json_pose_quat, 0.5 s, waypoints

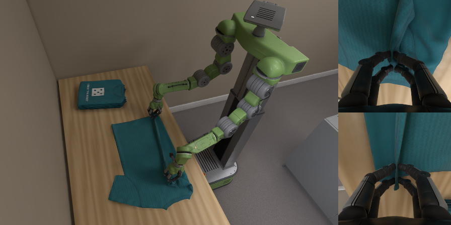R 519 -199 843, 13 0 -99, 99 -1 13, 0, tips 19 -3 147, 18 13 147, -18 12 147, -18 -3 145. L 590 304 850, 21 0 -98, -98 1 -21, 0, tips 19 2 146, 18 -14 147, -18 -6 148, -18 6 145. Base. Camera 925 829 2100, -31 -60 -74, -92 37 8
{"right": {"position": [0.519, -0.199, 0.843], "rotation": [0.047, 0.708, 0.703, 0.048], "gripper": 0.000, "thumb": [0.019, -0.003, 0.147], "index": [0.018, 0.013, 0.147], "middle": [-0.018, 0.012, 0.147], "ring": [-0.018, -0.003, 0.145]}, "left": {"position": [0.590, 0.304, 0.850], "rotation": [0.074, -0.700, 0.706, -0.073], "gripper": 0.000, "thumb": [0.019, 0.002, 0.146], "index": [0.018, -0.014, 0.147], "middle": [-0.018, -0.006, 0.148], "ring": [-0.018, 0.006, 0.145]}, "base": [0.000, 0.000, 0.000]}

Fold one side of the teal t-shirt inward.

{"right": {"position": [0.509, -0.199, 0.854], "thumb": [0.019, 0.025, 0.130], "index": [0.018, -0.026, 0.123], "middle": [-0.018, -0.026, 0.123], "ring": [-0.018, 0.030, 0.122]}, "left": {"position": [0.577, 0.304, 0.871], "rotation": [0.070, -0.701, 0.707, -0.069], "thumb": [0.018, -0.024, 0.129], "index": [0.018, 0.025, 0.123], "middle": [-0.018, 0.033, 0.120], "ring": [-0.018, -0.027, 0.123]}}
